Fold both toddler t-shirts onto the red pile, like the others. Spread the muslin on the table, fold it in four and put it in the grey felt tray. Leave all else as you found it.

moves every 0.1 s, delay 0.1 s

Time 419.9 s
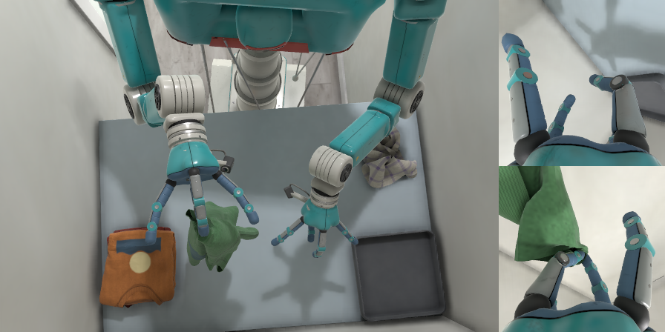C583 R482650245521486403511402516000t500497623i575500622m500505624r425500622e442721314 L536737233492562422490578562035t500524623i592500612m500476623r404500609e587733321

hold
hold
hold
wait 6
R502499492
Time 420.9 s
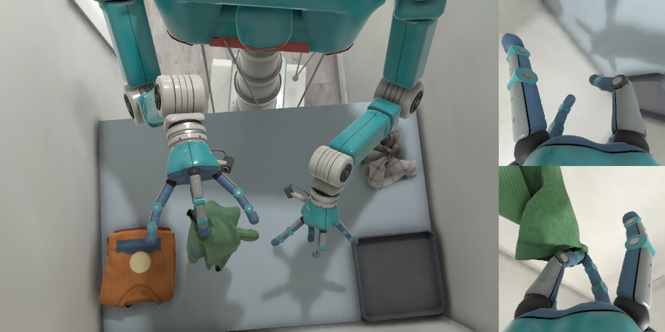C583 R482650245521486403511402516000t500497623i575500622m500505624r425500622e442721314 L536737233492562422490578562035t500524623i592500612m500476623r404500609e587733321

R504500482501500500500
R506502472502500500500
R508504464503500501500
R508507461504500501500e499486487
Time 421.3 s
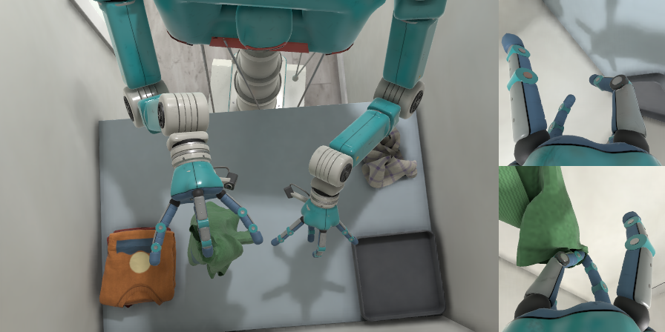C583 R485651233521489403511402513000t500497623i575500622m500505624r425500622e443717310 L536737233492562422490578562035t500524623i592500612m500476623r404500609e587733321

R508509462504500501500
R506511468504500501500
R506512475504499501500
R504514483504499501500
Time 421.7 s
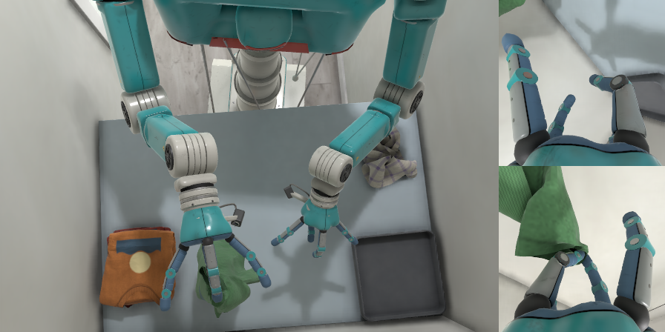C583 R488656218522496402513401507000t500497623i575500622m500505624r425500622e443712306 L536737233492562422490578562035t500524623i592500612m500476623r404500609e587733321

R502515491504500501500
R500518499506501502500
R499521507508501502500
R497525514508501503500
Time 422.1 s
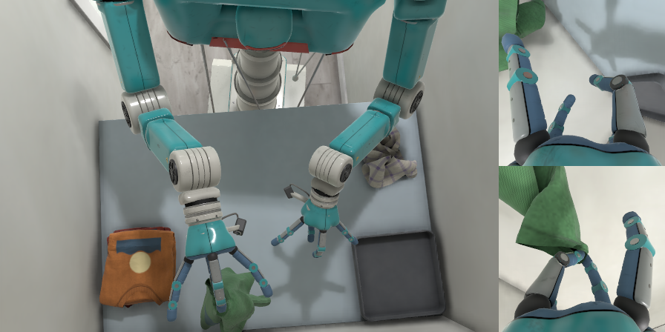C583 R488665217521505402515401498000t500497623i575500622m500505624r425500622e443714307 L536737232492562422490578562035t500524623i592500612m500476623r404500609e587733321

R496528519508501503500
R495530522508501503500
R495531524508501503500
R495531524508501503500
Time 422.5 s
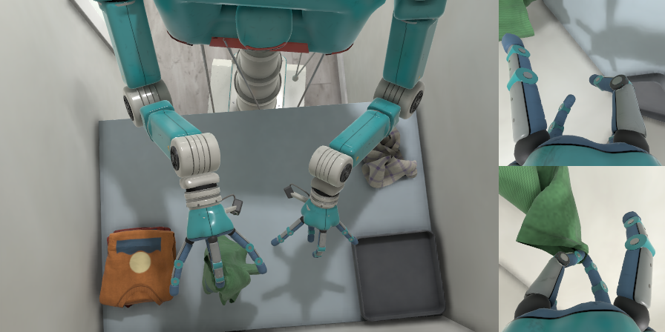C583 R486679225519517403519403486000t500497623i575500622m500505624r425500622e442722314 L536737233492562422490578562035t500524623i592500612m500476623r404500609e587733321

R495529523508501503500
R495528522508501502500
R494527521507501502500
R494526521506500502500
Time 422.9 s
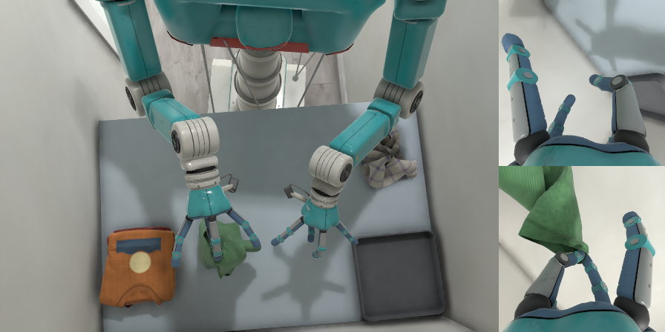C583 R483692235517529406522406475000t500497623i575500622m500505624r425500622e440729322 L536737233492562422490578562035t500524623i592500612m500476623r404500609e587733321

R494525522506500502500
R493525523507501501500
R493525523507501501500
R493524523506500502500
